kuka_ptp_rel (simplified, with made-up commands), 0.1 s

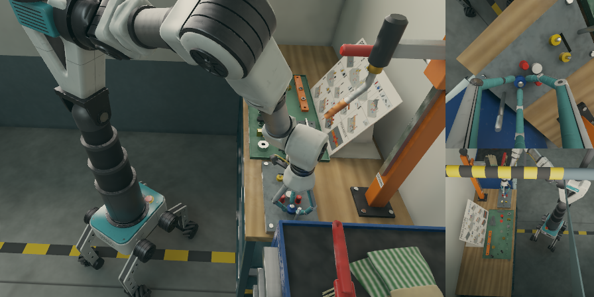R joints 40 121 -99 117 88 -26 37, 119 -680 820, 10 -2 -99, 75 -65 9, 29, tips 0 -19 199, 17 11 199, -20 12 200. Torso joints 397. Base. Camera -412 -741 1583, 60 35 -72, 52 -86 2

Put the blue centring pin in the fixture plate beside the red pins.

PTP_REL {A1 -0.79, A2 1.79, A3 0.58, A4 3.26, A5 -2.74, A6 -0.03, A7 0.45}
GRIP(38.0)
SET_thumb({thumb_x 0.0, thumb_y -1.8, thumb_z 0.0})
SET_index({index_x 1.1, index_y 0.4, index_z 0.0})
